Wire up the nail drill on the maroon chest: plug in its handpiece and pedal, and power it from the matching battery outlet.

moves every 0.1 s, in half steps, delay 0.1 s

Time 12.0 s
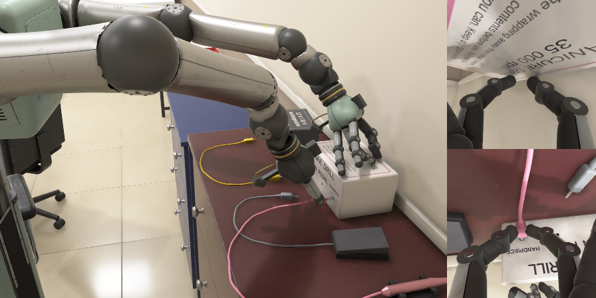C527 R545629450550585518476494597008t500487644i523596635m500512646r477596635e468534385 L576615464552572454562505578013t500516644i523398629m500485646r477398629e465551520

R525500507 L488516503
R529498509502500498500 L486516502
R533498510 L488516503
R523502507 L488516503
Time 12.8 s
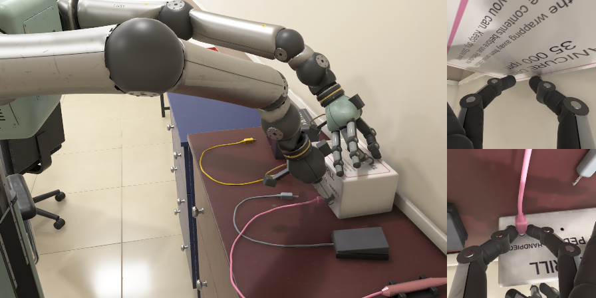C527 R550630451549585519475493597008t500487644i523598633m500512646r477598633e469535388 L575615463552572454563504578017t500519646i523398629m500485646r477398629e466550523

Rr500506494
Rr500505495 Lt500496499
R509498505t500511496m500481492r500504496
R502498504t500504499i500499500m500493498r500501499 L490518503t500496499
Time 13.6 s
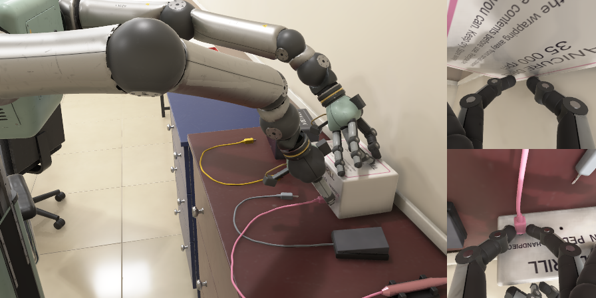C527 R550629452550585519475494597012t500484645i523603629m500513646r477600632e469535388 L576615464553572454562504578013t500516644i523398629m500485646r477398629e466550523

R471500497t500500499m500502500e495492493 L486500500
R463498496 L488488499
R463498496m500501500 L488478501
R475496497 L490476503t500499500
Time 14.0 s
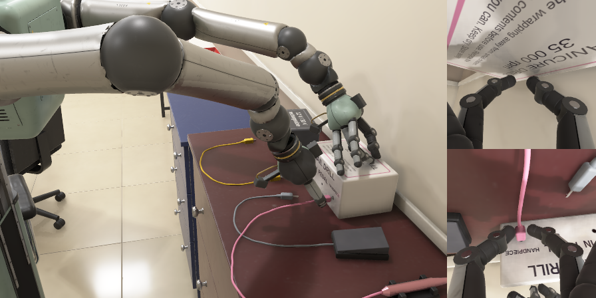C527 R545630451550585518476493597014t500483644i523603629m500515646r477600632e468534385 L575614464551573454562505578013t500516645i523398629m500485646r477398629e466549523

Rm500501500 Lt500501500
Rt500499501
Lt500502500
R498500502t500498501m500501501r500503497
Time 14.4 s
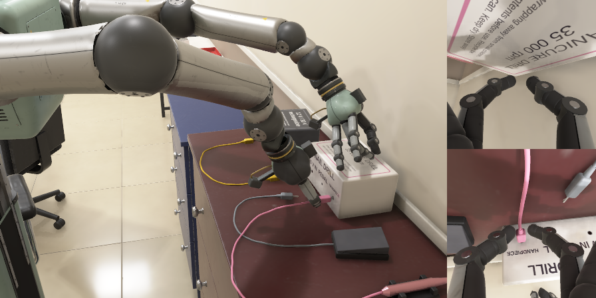C527 R542630450550585518476493597015t500483644i523603629m500516646r477600632e467533383 L575612463551573454562506578013t500516645i523398629m500485646r477398629e466547524

hold
R498500502t500503500m500497500 L492500503
R500500502t500504500m500495500 L495502505
R500502504t500504500m500494500 L497506506
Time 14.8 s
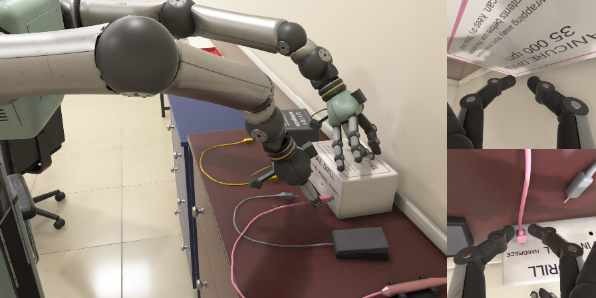C527 R543630450550585518476493597014t500483645i523603629m500515647r477600632e467533383 L575612463551573454562506578014t500517645i523398629m500485646r477398629e466547524

R500500504t500504500m500495500 L497508506
Rt500504500m500495500 L497508506
Rt500504500m500494500 L495508505
Rt500499500m500495500 L492508503
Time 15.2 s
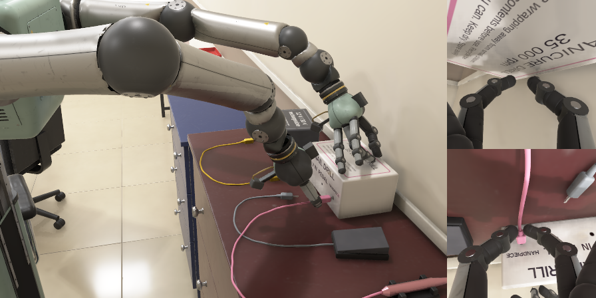C527 R543631450550585518476493597004t500487645i523603629m500509647r477600632e467534384 L576614464551573454562506578014t500517645i523398629m500485646r477398629e465549521

R498498502t500507497m500488495r500502498 L492512503
R502498504t500522489i500497503m500469480r500499500 L492516503
R506498503t500533480i500494505m500456464r500497503 L490524503t500501501
R512498503t500535477i500492506m500454458r500495504 L488530501
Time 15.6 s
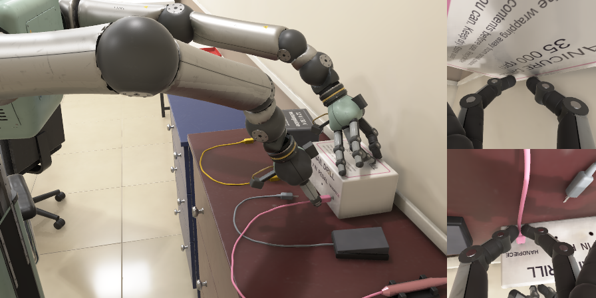C527 R543630450550585518476493597001t500488644i523601630m500506647r477597634e467534384 L576615464552572454562505578012t500515644i523398629m500485646r477398629e465551520

R521498506i500494505m500454459r500495504 L484536502500500504500t500502502
R529496507i500494505r500495504 L482542500t500503502
R533496508t500533478i500493505r500495503 L482544500t500502502
R531496508i500494504 L480544500t500502502
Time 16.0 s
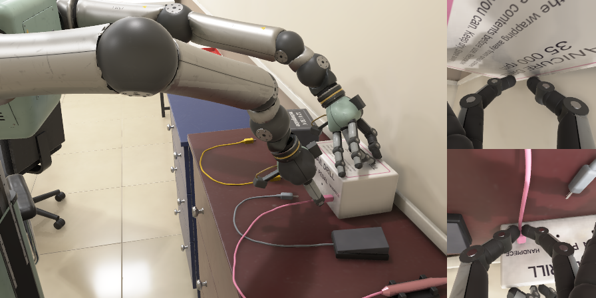C527 R545630451549585518476494597000t500489644i523594637m500507646r477592638e468535386 L576615464554571454562503578014t500516644i523398629m500485646r477398629e465551521

R533494508r500497502 L478544501i500500501
R535494508i500496502r500495503 L480546500
Ri500495503r500494503 Lt500497500
Ri500495503r500497502 Lt500495500i500499499
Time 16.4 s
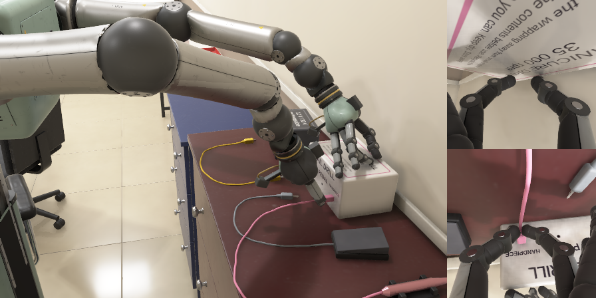C527 R545631451548586518475494597000t500490644i523587641m500507646r477587641e469535387 L574615463554570454563502578019t500522646i523398630m500485646r477398629e466551523

Ri500495502r500497501 Lt500493499i500499499
Ri500497501r500497501 Lt500492499i500497497
R525494507t500530481i500501499m500457465r500499500 L487544506t500492498i500499499
R506496503t500516491i500510494m500474483r500509495 L488538503t500491498
R498496502t500499499i500514492m500500497r500514492e495492489 L488532501
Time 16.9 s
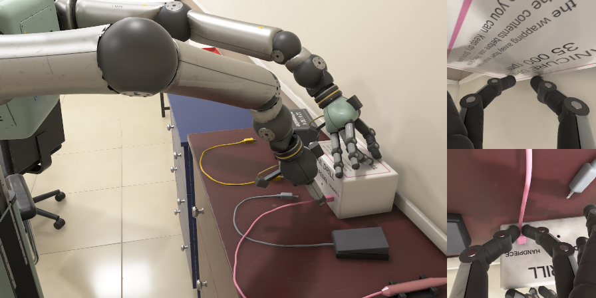C527 R545630451548586518475494597000t500489644i523582643m500507646r477582643e469535387 L575615463555570454563502578018t500521647i523397629m500485646r477398629e466551524

R496496500t500492501i500513491m500510500r500513491 L488524497t500492498
R496496502t500492502i500512491m500511501r500510492 L485516496
Rt500492502i500505495m500511502r500505496 L483506496
Rt500494501m500505501 L481494496
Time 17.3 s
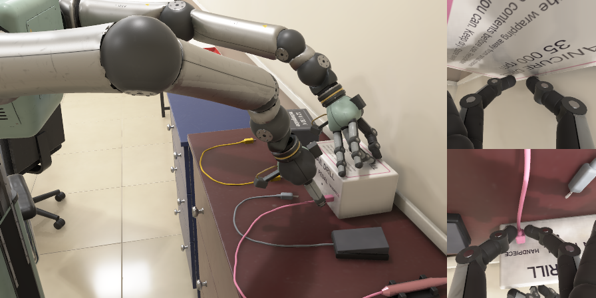C527 R545630451550585518476493597011t500484644i523596635m500513646r477595636e468534385 L576615464553572455562503578012t500515645i523398630m500485646r477398629e466550523

Ri500504496m500501500 L483482496
R494496499t500500499i500502498m500499500r500504496 L488476501t500498499
R494496501t500502500r500504496 Lt500503500
Rt500502500 L491494505t500504501
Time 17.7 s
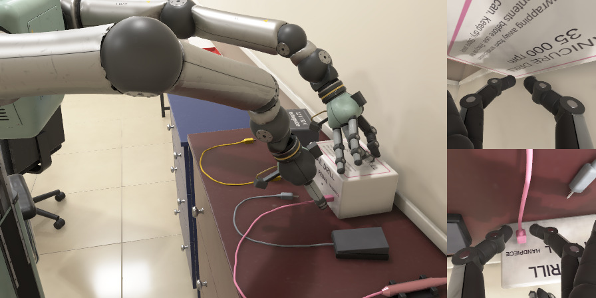C527 R545630450550585518476493597021t500479645i523597634m500518647r477599632e468534385 L575612462551573454562505578009t500512644i523398630m500485646r477398629e466547524

Lt500504501
hold
hold
Rt500498500m500502500 L495498507
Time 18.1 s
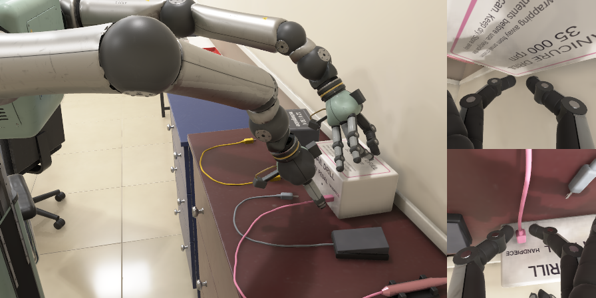C527 R545630451550585518476493597018t500481645i523595635m500517647r477598633e468534385 L574612463551573454562506578013t500516645i523398630m500485646r477398629e466547524

Rt500495500m500505500 L493498511502500500500
L493498513502500502500
R496496502 L493496513
R494488501 L492496515500500502500
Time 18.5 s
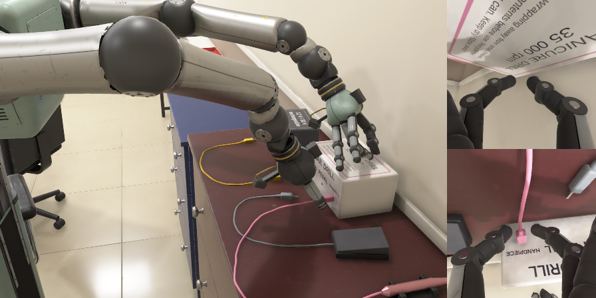C527 R545630450550585518476493597025t500478645i523595635m500521647r477598633e468534384 L574612464550574455562505578013t500516645i523398630m500485646r477398629e466547523

R492476499 L492496519502500502500
R488466501 L492494517502500504500
R484460502500502500500 L492494517
R477466511500508500500 L492496517502500502500
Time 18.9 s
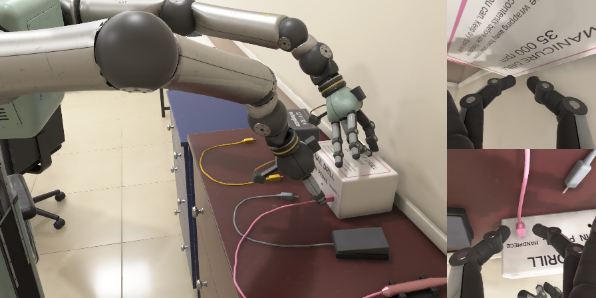C527 R544626450550585518476493597028t500476645i523595635m500522647r477598633e467532383 L574611467549575456562505578013t500516645i523398630m500485646r477398629e466546523

R466476522498514500500 L492498521502500502500
R456490537498518502500e513486539 L492500519502500504500
R451498546500522502500 L492500521
R449506548500524502500 L490502517502500502500
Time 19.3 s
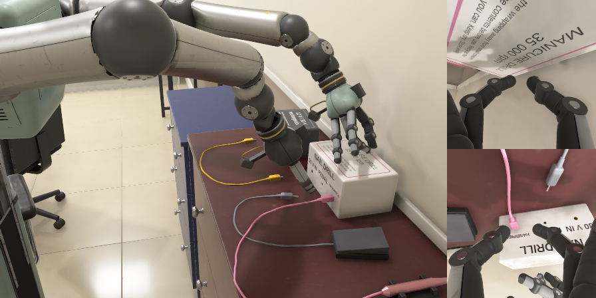C527 R537621454551585514485493599028t500476645i523595635m500522647r477598633e467528386 L574611470547577457562505578013t500516645i523398630m500485646r477398629e466546523

R451510546498524500500 L492500515502500502500
R457510541498522500500 L491500511502500502500
R466508532500518502500 L491500509
R478504519
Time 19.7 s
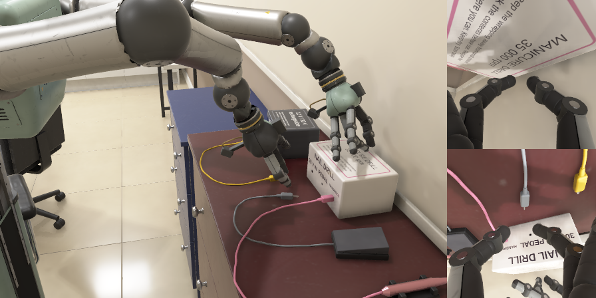C527 R527623464552586504502494600028t500476645i523595635m500522647r477598633e471528397 L574611473546578458562505578013t500516645i523398630m500485646r477398629e466546522

R491502507500502500500
hold
hold
hold
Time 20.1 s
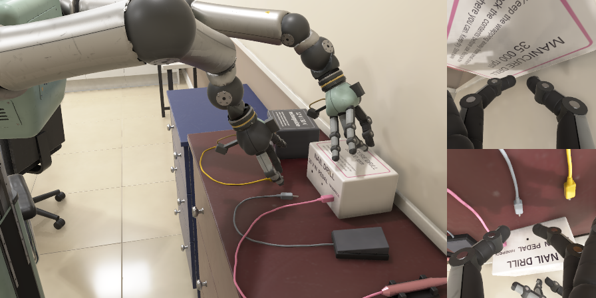C527 R525624466551586503506493600028t500476645i523595635m500522647r477598633e472528401 L574612473546579458562505578013t500516645i523398630m500485646r477398629e466546523

hold
R502510502t500501500i500507494m500499500
R506524501t500507498i500506495m500490497r500503497
R510538501498502500500t500502500i500507494m500499500r500504496e508524515
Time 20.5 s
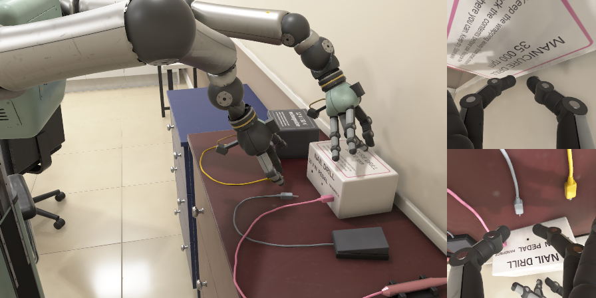C527 R525625466551586503506493600028t500476645i523596635m500522647r477598633e472529401 L574611473546579458562505578013t500516645i523398630m500485646r477398629e466546523

R512542501t500505498i500504496m500494498r500504497e508526517
R506536501t500499500i500503497m500502501r500502498e505522511
R500528500i500503498m500502501r500504496
R496522500i500503498
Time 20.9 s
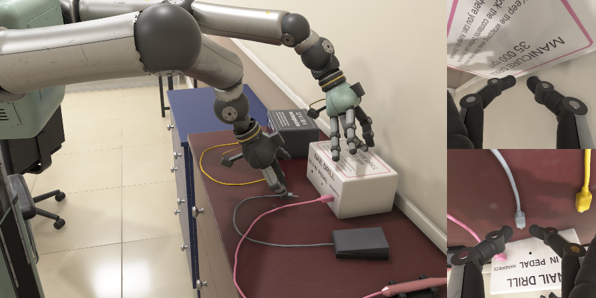C527 R528634466551586502507494600019t500480644i523600632m500517645r477600632e473534403 L574612473546579458562505578013t500516645i523398630m500485646r477398629e466546523

R496516500t500499501i500503497
R496508502i500501499
Ri500501499
hold
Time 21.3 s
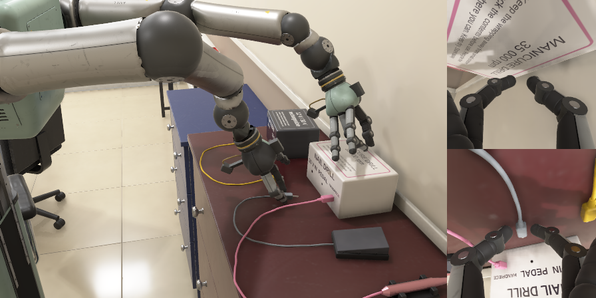C527 R528637466551586501507494600022t500479644i523601631m500519646r477602629e474536404 L574611473546579458562505578013t500516645i523398630m500485646r477398629e466546523

R498506500
Rt500501501m500499500
Rt500504500m500495500
Ri500501499
Rt500504500m500495500
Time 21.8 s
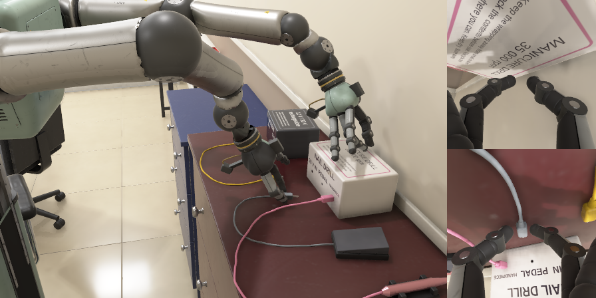C527 R528637466551586501507494600019t500481645i523601630m500517647r477602629e474536404 L574611473546579458562505578013t500516645i523398630m500485646r477398629e466546523

R498504504t500504500m500495500
Rm500495500
Rt500504500i500502498m500495500
Rt500501500m500498499
Rt500513495i500500499m500480490r500497502
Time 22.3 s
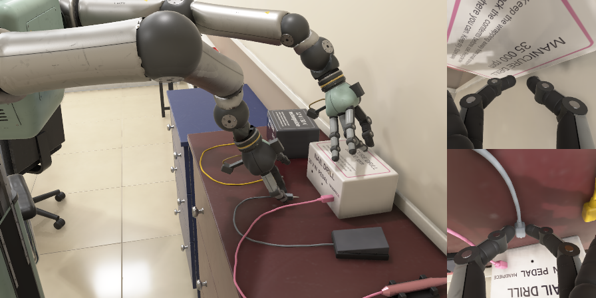C527 R528637466551586501507495600012t500483645i523600631m500512647r477602629e474536404 L574612473546579458562505578013t500516645i523398630m500485646r477398629e466546523

Rt500526486i500498502m500463475r500495504
Rt500534479i500495504m500455463r500494505
Ri500494504m500456464r500494505
Ri500494504m500456465r500494505
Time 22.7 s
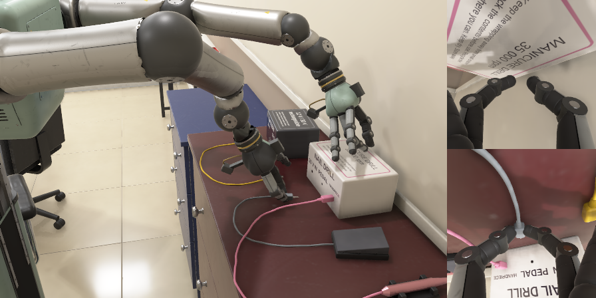C527 R528637466551586501507494600007t500485644i523597634m500509645r477598632e474536404 L574612473546579458562505578013t500516645i523398630m500485646r477398629e466546523

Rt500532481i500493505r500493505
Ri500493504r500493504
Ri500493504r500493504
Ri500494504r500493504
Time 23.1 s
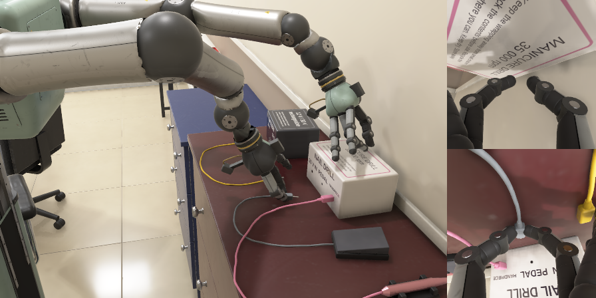C527 R528637466551586501507494600007t500485643i523590639m500510645r477591638e474536404 L574611473546579458562505578013t500516645i523398630m500485646r477398629e466546523

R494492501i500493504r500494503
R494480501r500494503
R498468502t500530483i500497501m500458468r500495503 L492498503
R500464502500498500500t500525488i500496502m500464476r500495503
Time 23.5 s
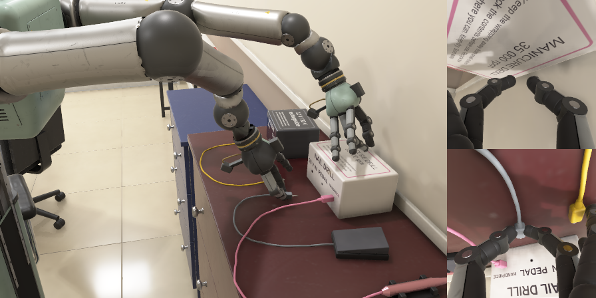C527 R528636466551586501507494600007t500485643i523583643m500510645r477584642e473535403 L574612473546579458562505578013t500516645i523398630m500485646r477398629e466546523

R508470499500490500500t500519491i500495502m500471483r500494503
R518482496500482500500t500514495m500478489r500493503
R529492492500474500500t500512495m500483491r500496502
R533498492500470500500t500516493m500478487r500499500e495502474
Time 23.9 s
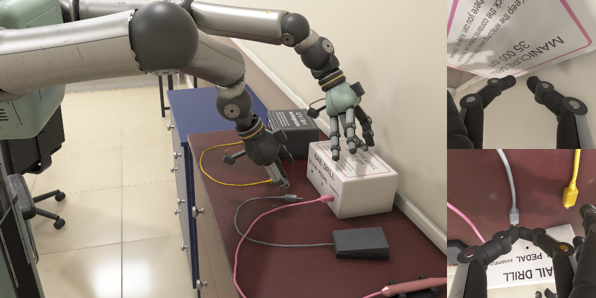C527 R529630466551586504502494600000t500490642i523578645m500501642r477578645e472532400 L574611473546579458562505578013t500516645i523398630m500485646r477398629e466546523

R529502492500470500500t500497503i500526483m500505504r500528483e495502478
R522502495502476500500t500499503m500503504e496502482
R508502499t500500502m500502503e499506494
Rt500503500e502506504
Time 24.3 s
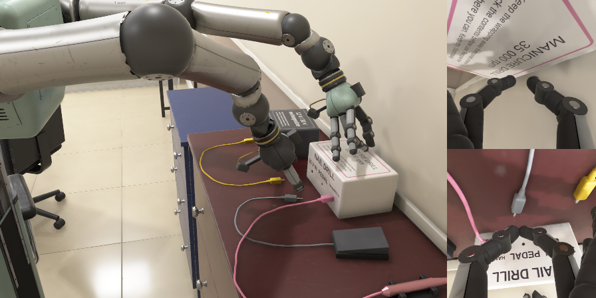C527 R537630464548586516479494598000t500488644i523594636m500504645r477595635e471532395 L574612473546579458562505578013t500516645i523398630m500485646r477398629e466546523

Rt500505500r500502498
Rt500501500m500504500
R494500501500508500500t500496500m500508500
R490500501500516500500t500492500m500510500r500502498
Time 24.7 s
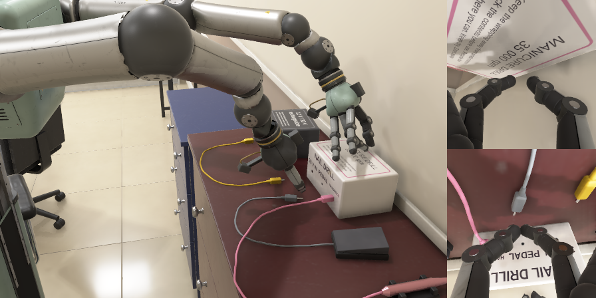C527 R537630464548586516479493597000t500490645i523602629m500506647r477601630e471532394 L574611473546579458562505578013t500516645i523398630m500485646r477398629e466546523

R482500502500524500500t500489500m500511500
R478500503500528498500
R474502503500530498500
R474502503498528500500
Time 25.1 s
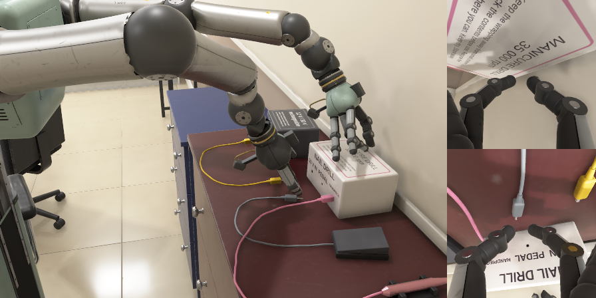C527 R534631464551586509495493600018t500481645i523602629m500517647r477600631e472533398 L574612473546579458562505578013t500516645i523398630m500485646r477398629e466546523

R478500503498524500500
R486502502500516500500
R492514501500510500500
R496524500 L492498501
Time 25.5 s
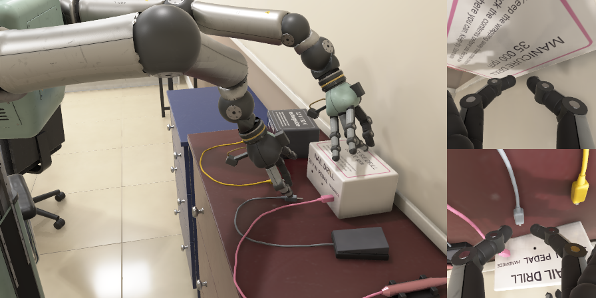C527 R530632464551586500512493599022t500479645i523602629m500519647r477601631e473534403 L574612473546579458562505578013t500516645i523398630m500485646r477398629e466546523

R496526500e503514512
R496520500
R498510500
hold
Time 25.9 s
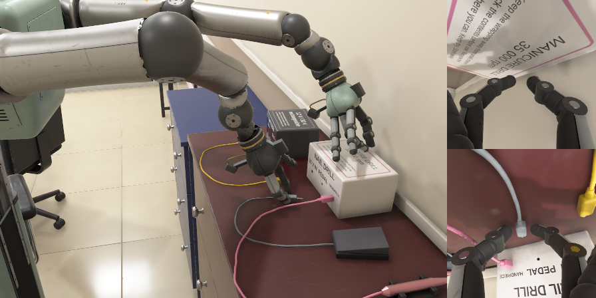C527 R530637464551586498514494599022t500479645i523602629m500519647r477601631e474536405 L574612473546579458562505578013t500516645i523398630m500485646r477398629e466546522

hold
hold
Ri500501499m500491500r500503497
Rt500503500m500481492
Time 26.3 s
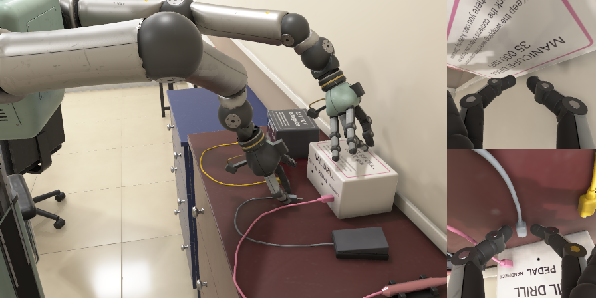C527 R530637464551586498514494599022t500479645i523602629m500519647r477601631e474536405 L574611473546579458562505578013t500516645i523398630m500485646r477398629e466546522

Rt500523494m500481492
Rm500483492r500504496
Rm500482490
Rm500480489
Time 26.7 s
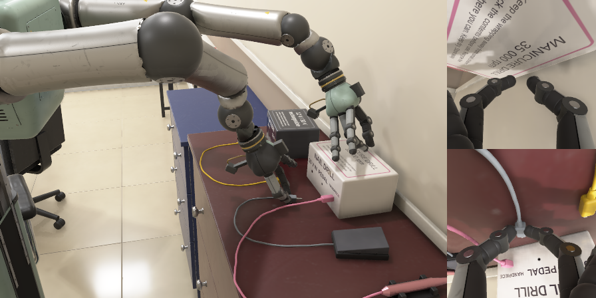C527 R530637464551586498514494599008t500486645i523603628m500511645r477601631e474536405 L574612473546579458562505578013t500516645i523398630m500485646r477398629e466546522

Rt500516494
Rm500479488
hold
hold
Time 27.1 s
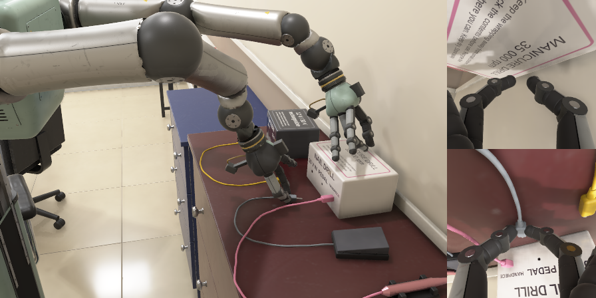C527 R530637464551586498514494599008t500486645i523603628m500511644r477601630e474536405 L574611473546579458562505578013t500516645i523398630m500485646r477398629e466546522

R496494502
R498482502
R498468500
R498462500500498500500
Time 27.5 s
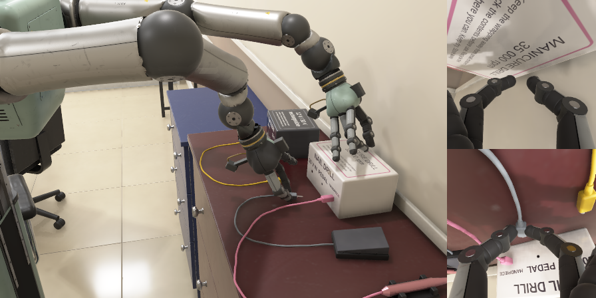C527 R530635464551586498514494599008t500486645i523603628m500512644r477601630e474536404 L575612473546579458562505578013t500516645i523398630m500485646r477398629e465546522

R502468502500492500500
R508478501500484500500
R514488500500476500500
R518496502500472500500e495500476
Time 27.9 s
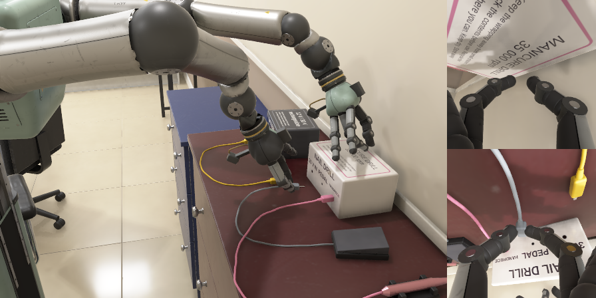C527 R531629464551586502508494600008t500486645i523603628m500512644r477601630e473532401 L574611473546579458562505578013t500516645i523398630m500485646r477398629e466546522

R520502502502472498500e495500478
R518504502502472500500
R514504502500474500500 L490498503
R510504503500478500500
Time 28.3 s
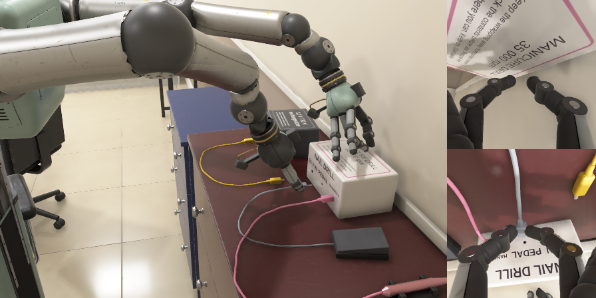C527 R536629464549586514484493599008t500486645i523603628m500512644r477601630e471532396 L574612473546579458562505578013t500516645i523398630m500485646r477398629e466546522

R504502502
hold
hold
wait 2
R502496502500500498500 L490502503
